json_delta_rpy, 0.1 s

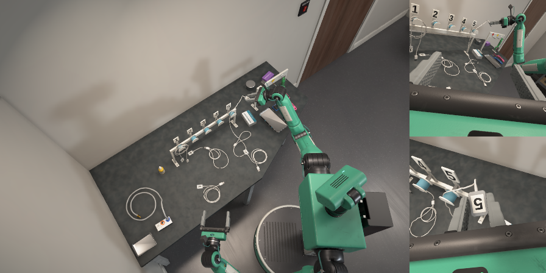R 399 -717 1135, 78 -25 -57, -30 -95 0, 27. L 571 16 1188, -7 -99 -7, -96 5 26, 110. Camera 524 325 2578, 8 -47 -88, -100 -6 -6

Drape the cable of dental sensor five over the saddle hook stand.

{"right": {"position": {"x": -5.8, "y": -4.7, "z": -11.5}, "rotation": {"roll": 0.1, "pitch": -0.6, "yaw": 0.5}, "grip": 0.21}}
